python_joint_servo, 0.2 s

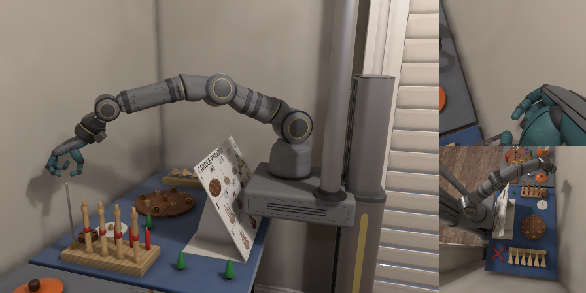R joints -26 58 14 46 -18 37 10, 620 361 242, 5 4 -100, 86 50 6, 10, tips 14 23 91, 14 56 92, 5 37 62. Torso joints 588. Base. Camera -5 1032 537, 27 -93 -25, -96 -28 0
arm.servo_j([-0.454, 1.008, 0.237, 0.809, -0.311, 0.638, 0.171])
arm.gripper.move(0.010)
arm.move_thumb(0.014, 0.023, 0.091)
arm.move_index(0.014, 0.056, 0.092)
arm.move_middle(0.005, 0.037, 0.062)
torso.move(0.588)
base.move(0.000, 0.000, 0.000)

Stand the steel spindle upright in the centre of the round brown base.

arm.servo_j([-0.421, 1.061, 0.266, 0.767, -0.284, 0.637, 0.139])
arm.gripper.move(0.011)
arm.move_thumb(0.014, 0.024, 0.090)
arm.move_middle(0.005, 0.037, 0.063)
